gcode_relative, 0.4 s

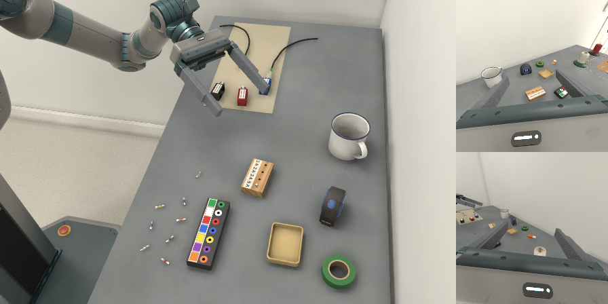R 582 -358 249, 72 67 -18, 67 -74 -9, 128. L 599 213 190, 74 -57 -35, -55 -82 18, 128. Camera 741 -435 774, -17 64 -75, 98 22 -4

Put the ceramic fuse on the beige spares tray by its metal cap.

T2 G91 G1 X18.3 Y-48.3 Z-39.0 A5.6 B4.8 C-0.9 S128.0
